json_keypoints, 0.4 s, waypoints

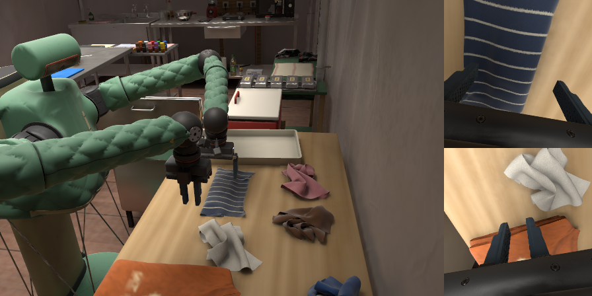R 619 -376 182, 0 0 -100, 98 -18 0, 24. L 656 -69 76, 0 1 -100, -100 10 0, 110. Base. Camera 799 -1164 746, -10 88 -46, 99 9 -4
{"right": {"points": [618.8, -376.3, 301.6, 597.1, -372.1, 181.6, 640.6, -379.9, 181.6]}, "left": {"points": [655.6, -70.1, 196.1, 591.0, -63.0, 76.2, 720.3, -75.9, 76.1]}, "base": [0.0, 0.0, 0.000]}

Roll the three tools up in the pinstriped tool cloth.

{"right": {"points": [618.6, -376.5, 301.7, 596.8, -372.3, 181.7, 640.4, -380.0, 181.7]}, "left": {"points": [655.6, -70.1, 184.1, 591.0, -63.0, 64.2, 720.3, -75.9, 64.1]}, "base": [0.2, -0.1, 0.000]}
